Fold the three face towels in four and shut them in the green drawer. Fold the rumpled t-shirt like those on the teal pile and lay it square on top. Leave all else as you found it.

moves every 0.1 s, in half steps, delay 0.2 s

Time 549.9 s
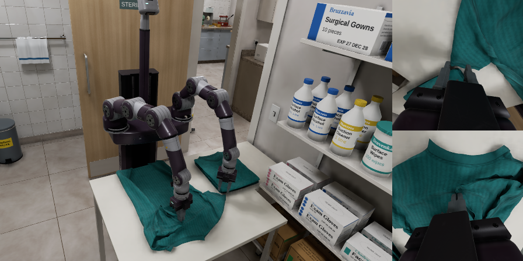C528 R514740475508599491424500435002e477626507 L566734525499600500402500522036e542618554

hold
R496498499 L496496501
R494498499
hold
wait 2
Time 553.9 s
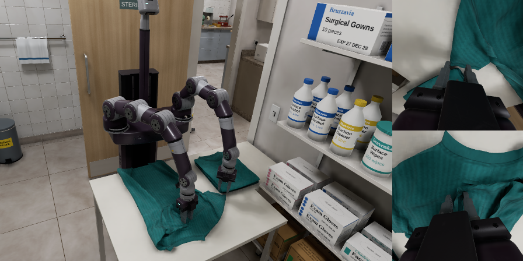C528 R521745480508599490426499432028e482633510 L566734525499600500402500522036e542617554

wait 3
R503498505
R508496510
R515496515502500498500
R521494516
R519494516
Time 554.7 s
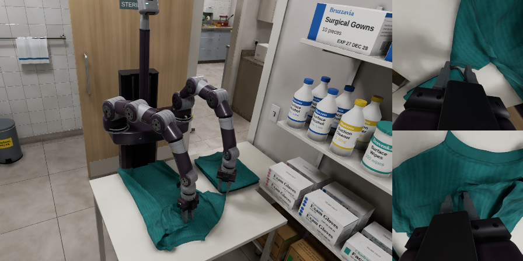C528 R523745482508599491426500432028e483633512 L566734525499600500402500522036e542617554

R514492515
R508480514500502498500
R502468511503504496500
R498456510503504496500
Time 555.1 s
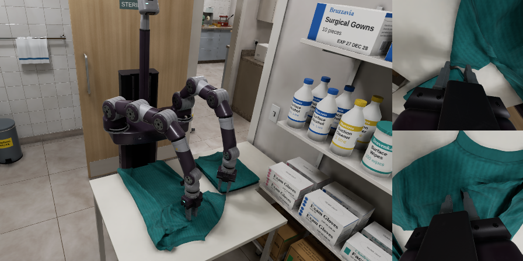C528 R526744485508599491426500432028e484633514 L566734525499600500402500522036e542617554

R496448509503504496500
R490448508503504494500
R481454503505504495500 L498498500
R465454493507506495500
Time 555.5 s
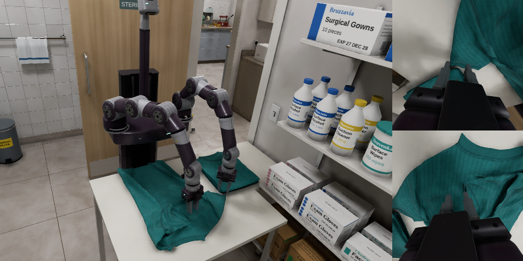C528 R526733487512599493424504435028e482622515 L566734525499600500402499522036e542617554

R450456486507506495500
R435456478507506495500
R424456473507504497500
R416458468507504495500
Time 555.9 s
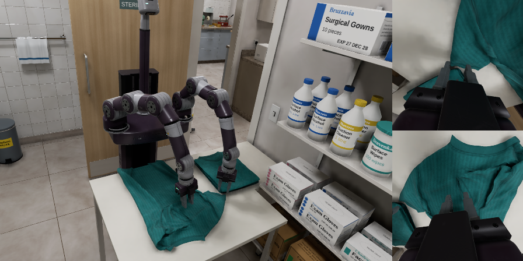C528 R518725485515599497422510438028e477614513 L566734525499600500402499522036e542618554

R415462468505506495500
R416466468505506495500
R420470469507506495500 L498498502
R424476471507506495500
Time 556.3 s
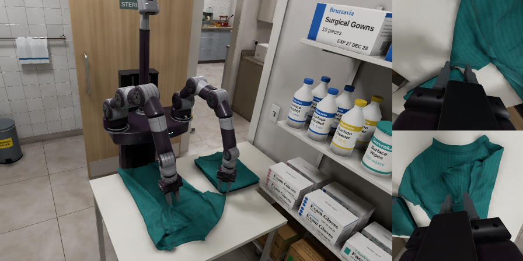C528 R499715477520598500420516442028e461602507 L565734525499600500402499522036e542618554

R426478472505504495500
R428482472505504495500
R428484472505504495500
R426486472505504495500
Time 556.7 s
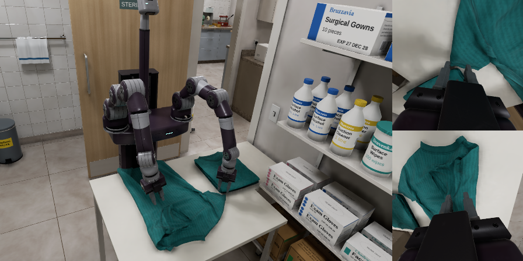C528 R485711471524597503419522446028e452598503 L565734525499600500402500522036e542618554

R426486470505504495500
R426486470505504495500
R430486473505504495500
R443488479505502497500
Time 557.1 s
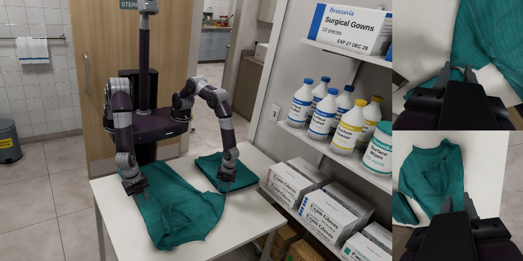C528 R469708464528596506418528449028e440596499 L565734525499600500402500522036e542618554

R462492487502502498500
R481494492
R496496499500500500500
hold
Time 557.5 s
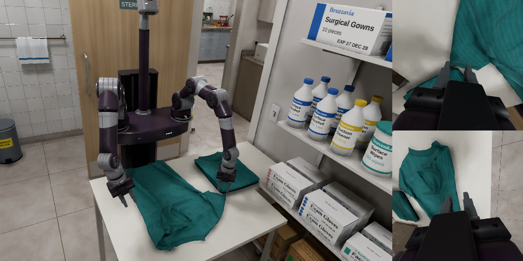C528 R458706460531595508418531452028e431596497 L565734525500600500402500522036e542618554

hold
hold
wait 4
L500506502
L502514500
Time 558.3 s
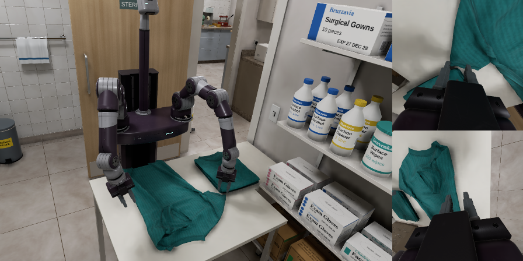C528 R458706460531595509418531451028e431596497 L565734525500600500402500522036e542618554

L504520501
L506526501
L506528501
L504526501500500498500
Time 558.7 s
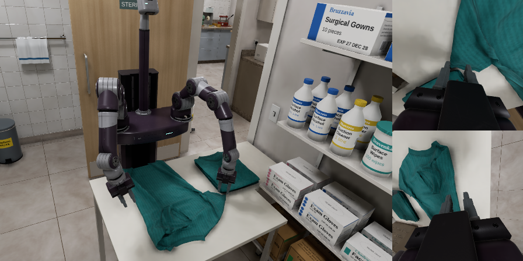C528 R458706460531595509418531451028e431596496 L566738525499600500402499522036e543622553

L502522502
L502514502
L502506502
hold
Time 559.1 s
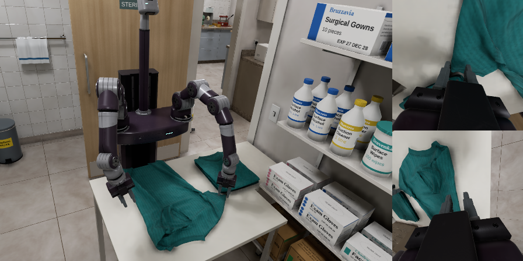C528 R458706460531595508418531451028e431596497 L567743525500600500402500522036e544626552

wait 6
L500500502
L500504502
L500508502
L500510502
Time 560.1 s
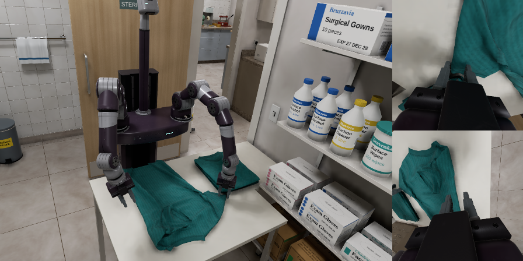C528 R458706460531595509418531451028e431596497 L567744525500600500402500522036e545627552

L500510502
L500508502
L500508502
L500508502
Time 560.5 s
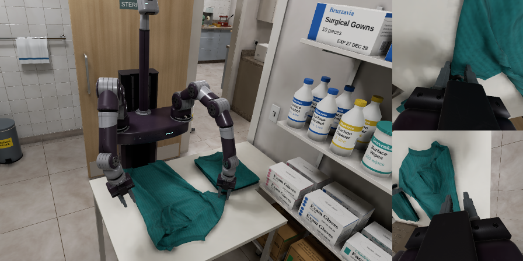C528 R458706460531595509418531451028e431596497 L567747525500600500402500522036e545629552

L498508502
L498508502
L500508502
L500508502
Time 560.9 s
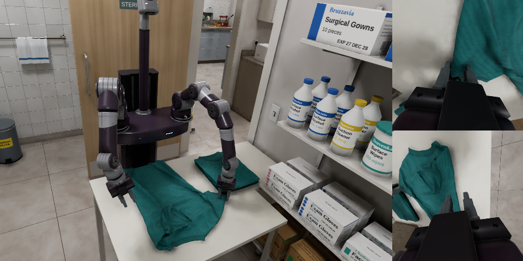C528 R458706460531595509418531451028e431596497 L567749525500600500402500522036e545630551

L500508502
L500510502
L500498502
hold
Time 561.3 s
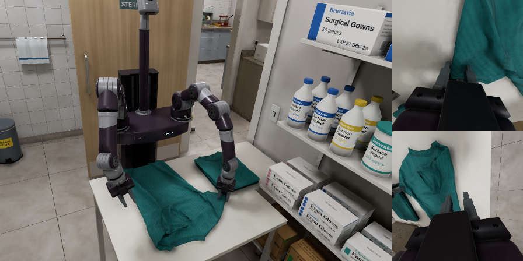C528 R458706460531595508418531451028e431596496 L567750525500600500402500522036e546632551

hold
hold
hold
hold
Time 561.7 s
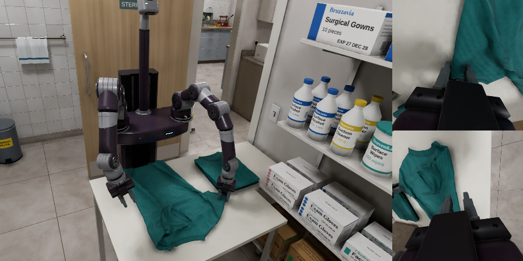C528 R458706460531595509418531451028e431597496 L567750525500600500402500522036e545632551

L500500502500500500490
L500500502500500500490
L500502502500500500490
L500502502500500500490
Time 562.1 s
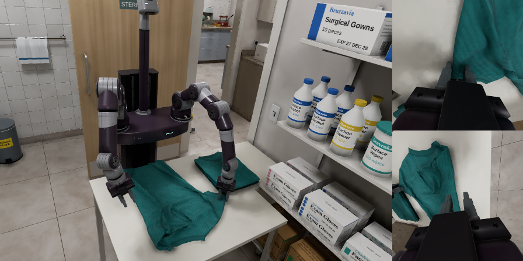C528 R458706460531595508418531451028e431596497 L567750525500600500402500522026e545632551

L500502502500500500492
L500502502500500500492
L500502502500500500495
hold
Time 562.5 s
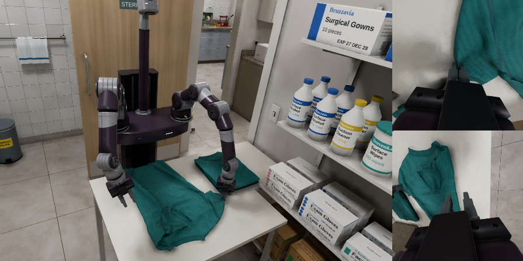C528 R458706460531595508418531451028e431596496 L567750525500600500402500522006e546632551

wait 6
L500500502
hold
L500502502
hold
hold
L500500500
L502494498498498500500
L503488496498496500500
